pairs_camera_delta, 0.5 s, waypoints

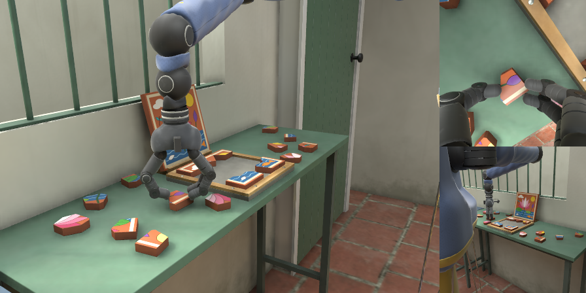R -94 116 906, 2 96 28, 99 -6 16, 39, tips 0 -32 159, 15 30 160, -15 30 160. Base. Camera 1189, -2 -96 -28

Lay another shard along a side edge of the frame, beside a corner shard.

position x=+39 y=-53 z=+46 rotation rx=-0.3 ry=-19.7 rz=-5.3 grip=-15 thumb thumb_x=+0 thumb_y=+8 thumb_z=-3 index index_x=+0 index_y=-6 index_z=-2 middle middle_x=+0 middle_y=-7 middle_z=-2 | base forward=+0 left=+0 turn_left=+0.0
